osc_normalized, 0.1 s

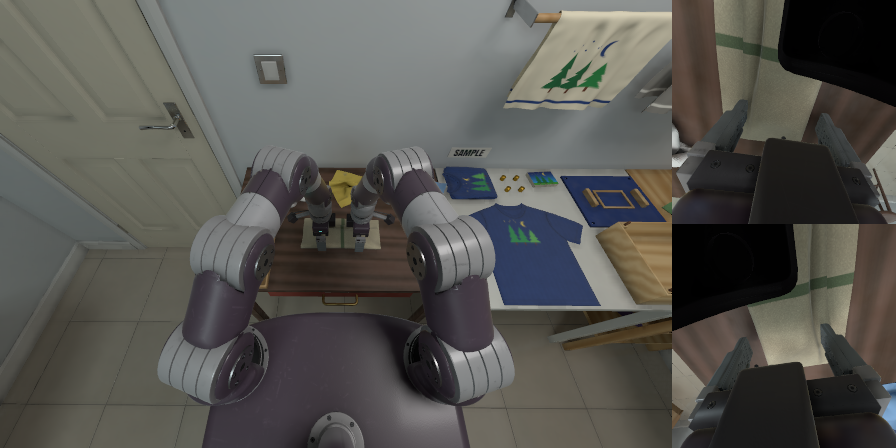R 477 -79 814, 0 0 -100, 100 -2 0, 94. L 481 48 814, 1 -1 -100, -100 1 -1, 94. Base. Head 0 57. Camera 13 0 1618, 54 0 -84, 0 -100 0

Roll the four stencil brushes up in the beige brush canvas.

[-0.001, 0.000, -0.013, 0.000, 0.000, 0.000, -1.00, 0.000, -0.002, -0.015, 0.000, 0.000, 0.000, -1.00, 0.000, 0.000, 0.000, 0.000, 0.000]
